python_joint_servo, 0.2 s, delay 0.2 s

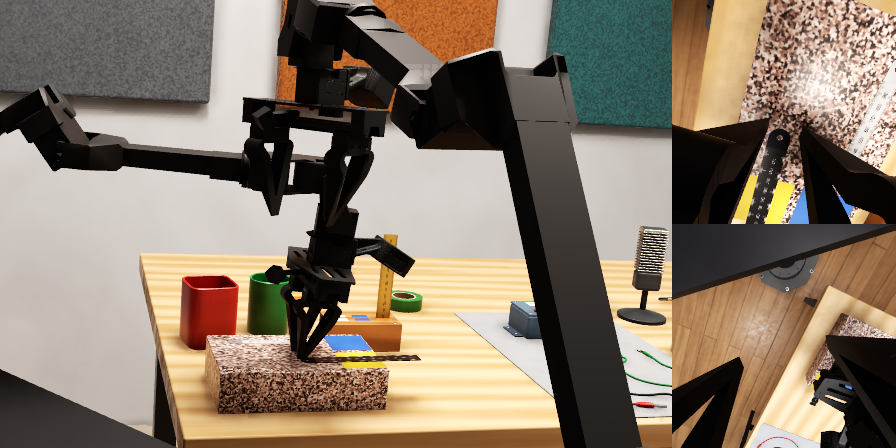R joints 61 31 43 1 109 62, 289 -44 266, -4 -3 -100, 1 100 -3, 66. L joints 49 55 38 1 93 12, 426 49 68, -9 6 -99, 60 80 0, 25. Camera -459 -618 451, 80 57 -21, 59 -80 8
right.servo_j([1.069, 0.540, 0.752, 0.023, 1.897, 1.082])
right.gripper.move(0.066)
left.servo_j([0.848, 0.956, 0.661, 0.022, 1.631, 0.208])
left.gripper.move(0.025)

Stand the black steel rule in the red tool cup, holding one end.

left.servo_j([0.850, 0.901, 0.736, -0.040, 1.386, 0.218])
left.gripper.move(0.044)
